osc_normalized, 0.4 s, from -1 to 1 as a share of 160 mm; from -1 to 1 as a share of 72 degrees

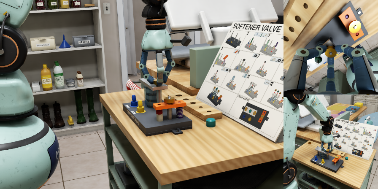R 389 42 121, 0 0 -100, -91 -42 0, 23, tips 0 -19 146, 18 10 146, -17 10 146. Base. Camera 174 -890 340, 16 95 -26, 98 -19 -5

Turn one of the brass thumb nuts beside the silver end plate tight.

[0.001, 0.000, 0.002, 0.000, 0.000, 0.014, 0.63, 0.000, -0.065, 0.023, 0.092, 0.033, 0.035, -0.087, 0.055, 0.040, 0.000, 0.000, 0.000]
